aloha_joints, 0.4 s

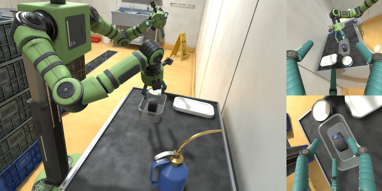R joints 55 30 -41 95 -100 96 -40, 503 -75 1075, 0 51 -86, 100 0 0, 73. L joints 30 52 7 99 -53 86 -46, 451 242 1279, 19 -97 -18, -98 -20 1, 102. Torso joints 833. Camera 609 -799 1448, -17 86 -48, 97 24 8
[0.531, 0.904, 0.128, 1.730, -0.926, 1.504, -0.795, 1.00, 0.952, 0.525, -0.707, 1.664, -1.741, 1.667, -0.699, 0.72, 0.833]

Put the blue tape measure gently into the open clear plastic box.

[0.532, 0.905, 0.127, 1.730, -0.926, 1.504, -0.794, 1.00, 1.153, 0.575, -0.721, 1.634, -1.571, 1.762, -0.642, 1.00, 0.833]
